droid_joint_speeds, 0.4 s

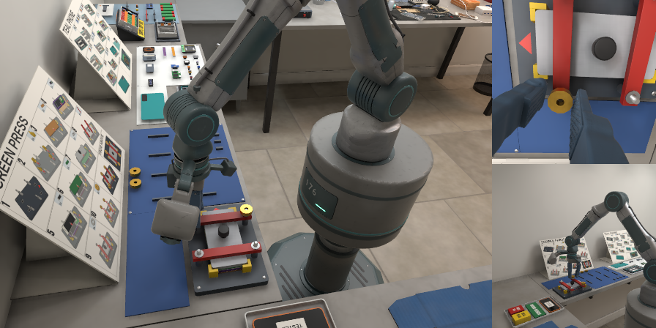R joints -5 31 107 3 41 33, 563 50 61, 3 3 -100, 50 86 5, 33. Torso joints 106. Base. Camera 754 540 657, -41 -65 -64, -87 49 6

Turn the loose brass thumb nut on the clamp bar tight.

[0.00, -0.02, 0.04, 0.03, 0.06, -2.14, 0.63, 0.000, 0.000, 0.000, 0.000]
